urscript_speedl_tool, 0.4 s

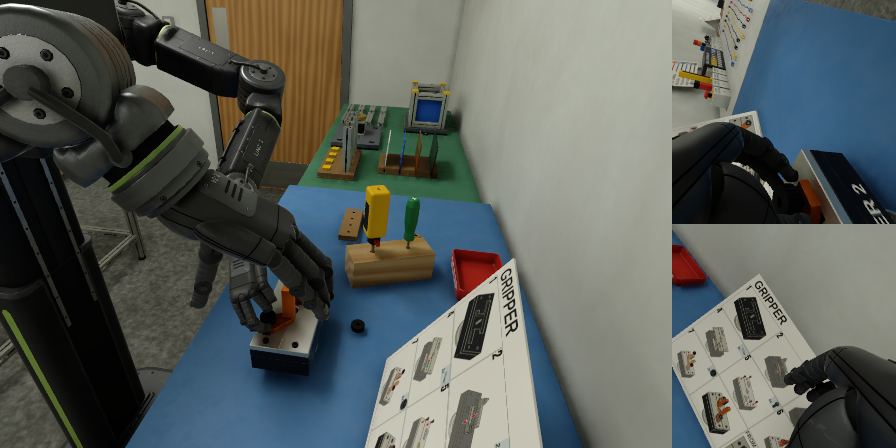R -58 221 250, 0 100 0, 100 0 10, 81, tips 13 -10 103, 18 89 104, 3 90 105, -11 90 102, -24 88 86. L -104 462 472, 46 89 -2, 9 -2 100, 26, tips 14 -24 105, 20 -62 105, 5 -63 106, -8 -34 53, -18 -33 48. Base. Camera 570, 1 51 86, 100 -3 0

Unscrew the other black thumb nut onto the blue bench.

speedl(in_tool([-0.004, -0.001, 0.001, 0.00, 0.00, 0.00]), a=5) # right
rq_move(0) # right
set_thumb([0.000, 0.000, 0.000]) # right
set_index([0.000, 0.000, 0.000]) # right
set_middle([0.000, 0.000, 0.000]) # right
set_ring([0.000, 0.000, 0.000]) # right
set_little([0.000, 0.000, 0.000]) # right
speedl(in_tool([-0.002, -0.005, -0.001, -0.25, 0.00, -0.49]), a=5) # left
rq_move(198) # left
set_thumb([-0.001, -0.017, -0.005]) # left
set_index([0.000, 0.004, -0.001]) # left
set_middle([0.000, 0.008, -0.003]) # left
set_ring([-0.001, 0.000, 0.001]) # left
set_little([-0.001, 0.000, 0.005]) # left
set_base([0.000, 0.000, 0.000])
